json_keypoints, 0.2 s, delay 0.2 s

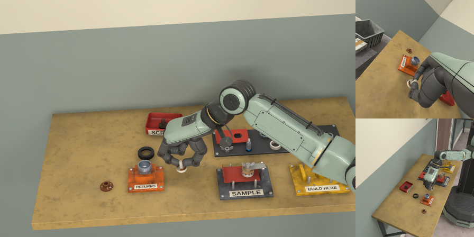R 545 -355 38, 7 -5 -100, 94 -34 8, 0, tips 22 42 128, 25 67 131, 8 52 84, -13 49 74. Camera 703 738 1094, -11 -77 -63, -98 18 -4
{"arm": {"points": [536.4, -349.3, 157.2, 535.5, -351.4, 36.9, 554.2, -358.3, 38.5], "thumb": [22.4, 42.3, 127.9], "index": [24.6, 66.8, 130.6], "middle": [8.3, 52.4, 83.9], "ring": [-13.3, 48.5, 74.4]}}

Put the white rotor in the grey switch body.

{"arm": {"points": [619.0, -346.9, 196.6, 608.8, -358.1, 77.1, 624.1, -371.2, 78.8], "thumb": [22.4, 45.3, 127.9], "index": [24.7, 65.2, 130.0], "middle": [8.4, 53.4, 80.4], "ring": [-13.3, 49.5, 71.4]}}
